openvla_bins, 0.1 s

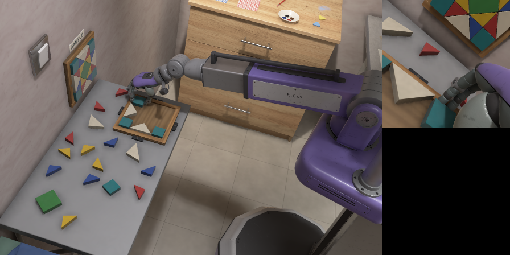R -192 -103 1494, -21 65 73, -94 -34 3, 34, tips 15 22 122, 24 71 123, 6 72 123, -8 29 65, -17 31 56. Base. Camera 1071, 12 -67 -73

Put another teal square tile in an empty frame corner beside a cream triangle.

128 128 128 128 128 128 53 127 120 130 129 132 129 129 132 129 128 128 128 128 128 128 128 128 128
